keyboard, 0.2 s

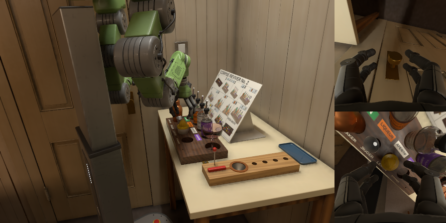R 45 398 970, 0 100 1, 85 1 -52, 59, tips 19 -37 147, 18 38 146, -18 38 146, -18 -38 146. L -245 378 1294, -8 97 25, -95 0 -31, 65, tips 18 40 147, 18 -41 147, -18 -40 147, -18 40 147. Base. Camera 529, -3 36 93, 100 7 0

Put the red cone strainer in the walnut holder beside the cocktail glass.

R> r15 x21 thumb 0 5 0 index 0 -4 0 middle 0 -4 0 ring 0 5 0 L> x1
